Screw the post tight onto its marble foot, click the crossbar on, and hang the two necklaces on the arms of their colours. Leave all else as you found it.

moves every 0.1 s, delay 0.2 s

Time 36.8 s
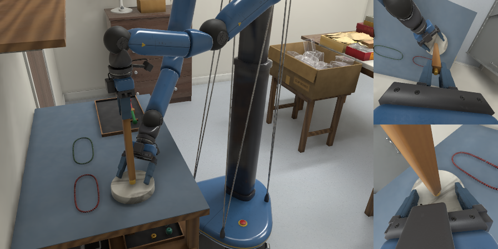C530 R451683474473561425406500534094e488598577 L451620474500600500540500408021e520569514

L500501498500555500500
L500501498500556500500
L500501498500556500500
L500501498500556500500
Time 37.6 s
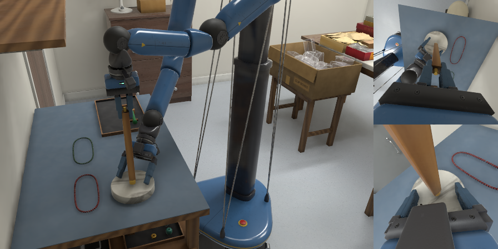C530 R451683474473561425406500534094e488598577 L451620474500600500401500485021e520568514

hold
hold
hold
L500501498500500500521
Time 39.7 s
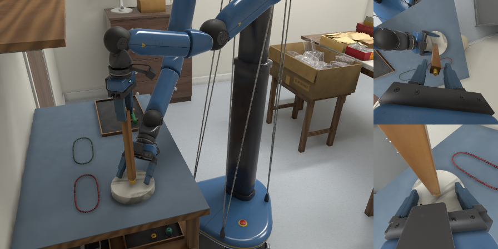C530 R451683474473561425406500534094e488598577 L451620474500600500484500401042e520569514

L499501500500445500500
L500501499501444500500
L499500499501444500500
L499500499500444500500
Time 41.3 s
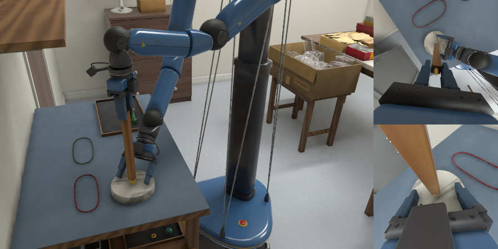C530 R451683474473561425406500534094e488598577 L451620474500600500533500594022e520569514

L499500499500513500500
L499500499500536500500
L499500499500551500500
L499500499500555500500
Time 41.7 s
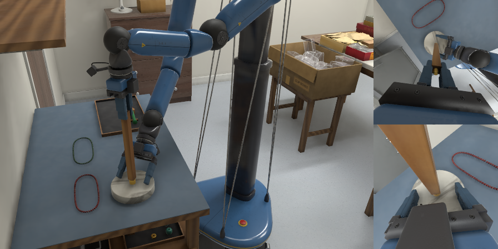C530 R451683474473561425406500534094e488598577 L451620474500600500541500591021e520569514

L499500499500555500500
L500500499500555500500
L500500499500556500500
L500500499500556499500
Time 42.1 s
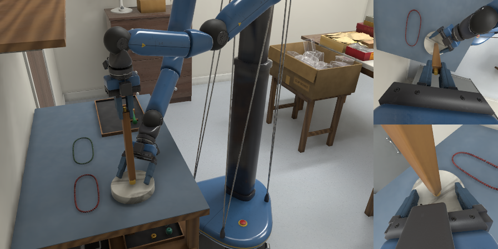C530 R451683474473561425406500534094e488598577 L451621474500600500594500533021e520569514

L500500499500556499500
L500500499500555500500
L500500499500555500500
L500500499500556499500
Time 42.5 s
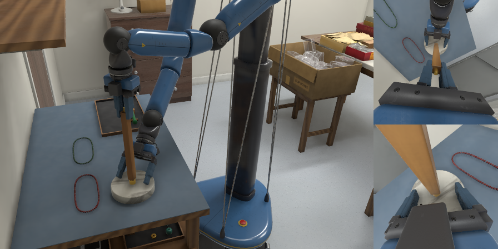C530 R451683474473560425406500534094e488598577 L451621474500600500587500450021e520569514

L500500499500556500500
L501500499500556500500
L500500499500556500500
L500500498500555500500
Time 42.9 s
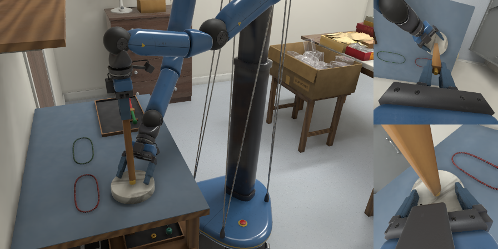C530 R451683474473560425406500534094e488598577 L451621474500600500519500402021e520569514

L501500498500555500500
L501500498499556500500
L500501498499556500500
L500500498500555500500
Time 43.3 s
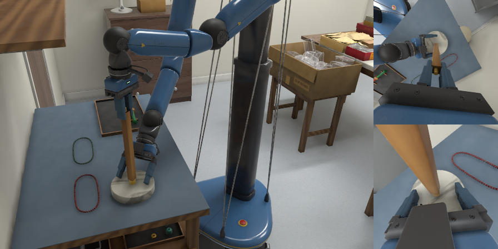C530 R451683474473560425406500534094e488598577 L451621474500600500447500415021e520568514

L500501498500555500500
L500501498500556500500
L500501498500543500500
L500500498500520500500
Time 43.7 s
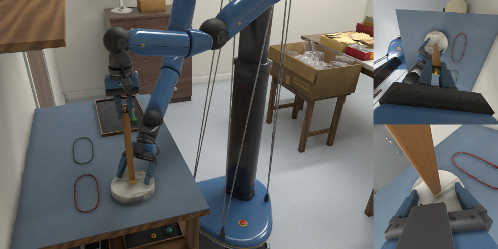C530 R451683474473561425406500534094e488598577 L451621475500600500400500495021e520568514

L500500498500505500500
hold
hold
L500500498500500500521
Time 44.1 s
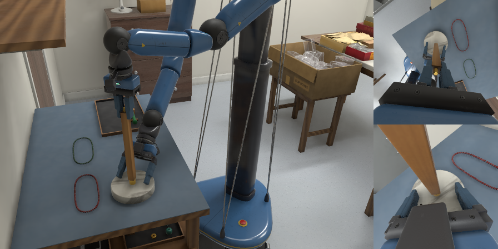C530 R451683474473561425406500534094e488598577 L451621475500600500406500534021e520568514

hold
hold
hold
L499501499500499500500
hold
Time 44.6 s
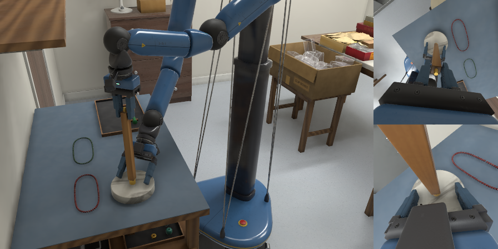C530 R451683474473561425406500534094e488598577 L451621474500600500406500534030e520568514

L499501499500488500500
L499501499500467500500
L499501499500454500500
L500501500500450500500
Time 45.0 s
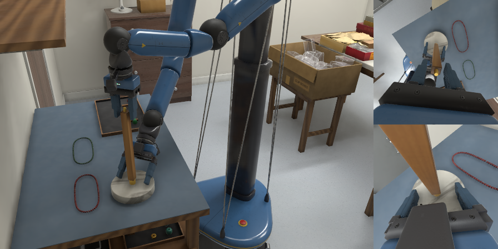C530 R451683474473561425406500534094e488598577 L451621474500600500404500527042e520568514

L500500500500449500500
L499500499500449500500
L499500499500449500500
L499501499500449500500
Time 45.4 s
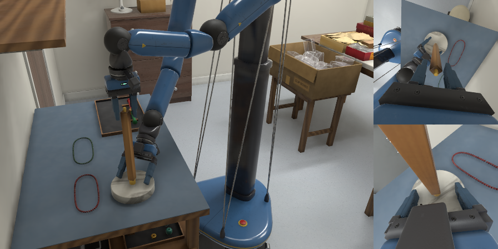C530 R451683474473561425406500534094e488598577 L451621474500600500411500454042e520569514

L499501499501461500460
L499500499501482500460
L500500499500495500460
L500501499500500500460
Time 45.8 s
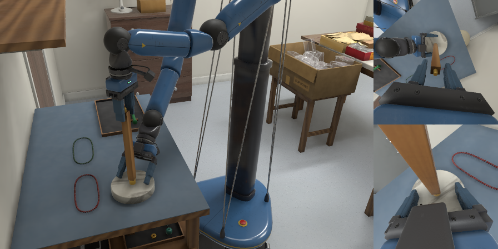C530 R451683474473561425406500534094e488598577 L451621474500600500458500409042e520569514

hold
hold
L499501499500510500500
L499501499500528500500
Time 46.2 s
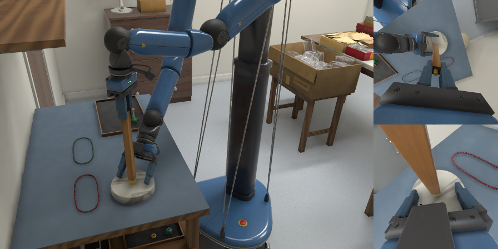C530 R451683474473561425406500534094e488598577 L451621474500600500466500406022e520569514

L499501499500540500500
L499501499500544500500
L499501499500544500500
L499501499500544500500
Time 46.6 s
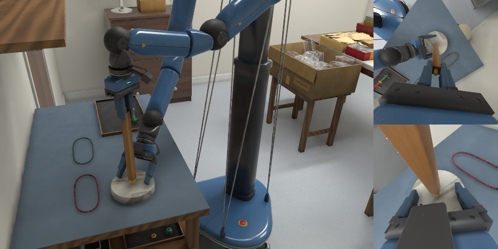C530 R451683474473561425406500534094e488598577 L451621474500600500435500424021e520569514

L500501499500544500500
L500501499500545500500
L500501499500537500500
L500501499500525500500
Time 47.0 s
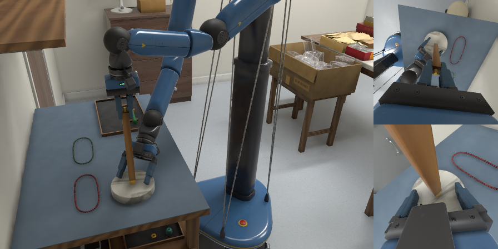C530 R451683474473561425406500534094e488598577 L451621474500600500402500482021e520569514

L500501499500518500500
L500501499500515500500
L500501499500514500500
L500501499500515500500
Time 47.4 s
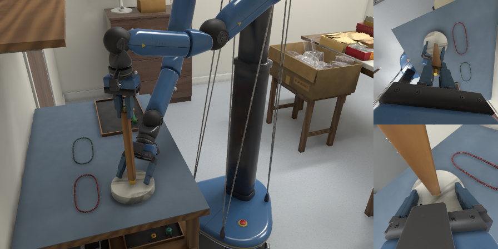C530 R451683474473561425406500534094e488598577 L451621474500600500403500525021e520568514

L500501499500513500500
L500501499500508500500
hold
hold
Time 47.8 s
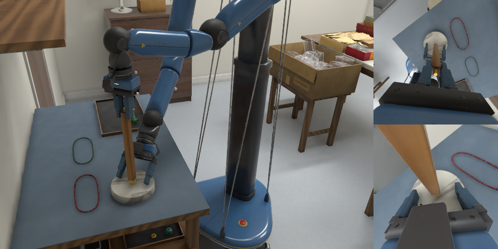C530 R451683474473560425406500534094e488598577 L451621474500600500409500542023e520568514

L500501500500503500527
hold
hold
hold
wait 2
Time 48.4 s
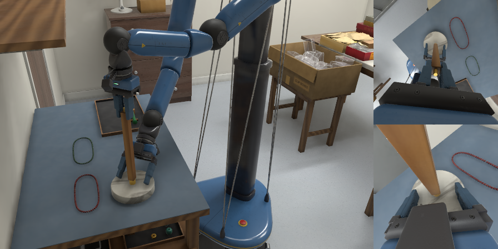C530 R451683474473560425406500534094e488598577 L451621474500600500410500543026e520568514

hold
hold
R501503502 L501495498499500500500
R501497502 L503484497498499501500
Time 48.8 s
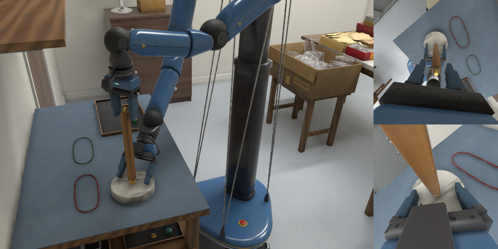C530 R451683474473561425406500534094e488598577 L451621474500600500411500545050e520569514

R500493509 L509476496498497503500
R499489522 L517473495497496505500
R497491537501499500500 L526478494496495507540
R494495548502498500500 L532486494495494508540
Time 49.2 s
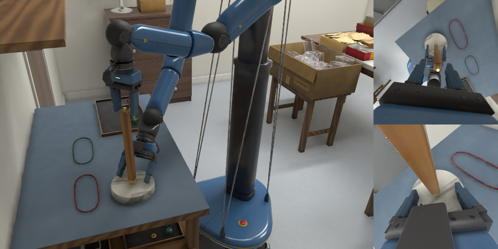C530 R451682476473562426406500534094e489601582 L453615473497600498410498543050e522572515

R492498554503497499500 L538496494495493508540
R491500554504497499500 L540506494496493508538
R490502553507496500500 L542512494496493508500
R489504554509494500500 L543514495495492508500
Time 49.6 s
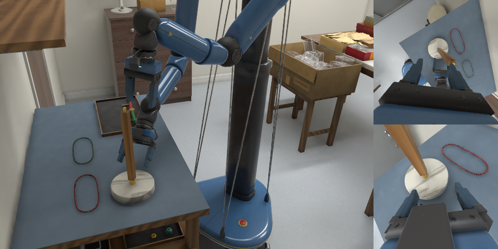C530 R449680492475564427405500532094e495610604 L464608470487599491407491537063e534585517

R489504555511494501500 L543513496495492508500
R490503556512493501500 L543511498495492506500
R491502557513492501500 L545509499495492505500
R491502557514492501500 L545508500496492504500
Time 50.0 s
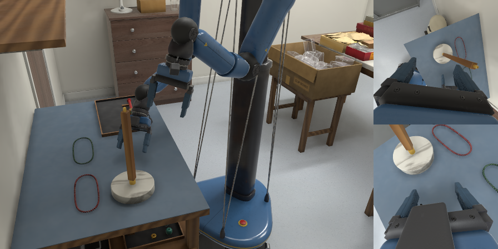C530 R444681519482573435403496523094e501612618 L485613468475595481405480526094e552599523

R491502557515492501500 L545506500496492502500
R491501557515492501500 L546505500495492501500
R492499557515492500460 L546504500495492501500
R493497558516492500460 L546502500496492500500
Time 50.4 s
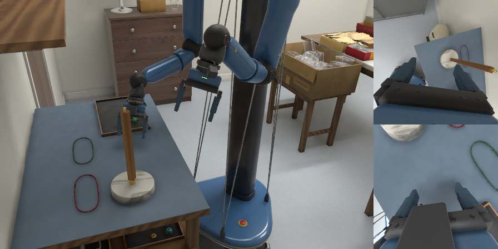C530 R441681544488585449401492510094e507612625 L505617467472591471404475515094e567607533

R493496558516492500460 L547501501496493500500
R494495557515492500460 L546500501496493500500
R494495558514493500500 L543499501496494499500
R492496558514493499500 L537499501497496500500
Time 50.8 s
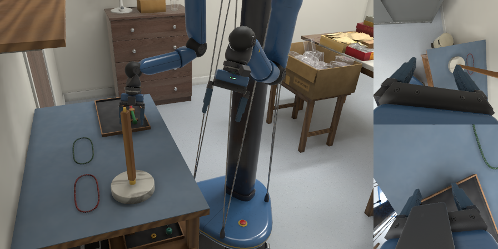C530 R438680566493594465400491497078e511612626 L523618467474589463404475507094e580611543

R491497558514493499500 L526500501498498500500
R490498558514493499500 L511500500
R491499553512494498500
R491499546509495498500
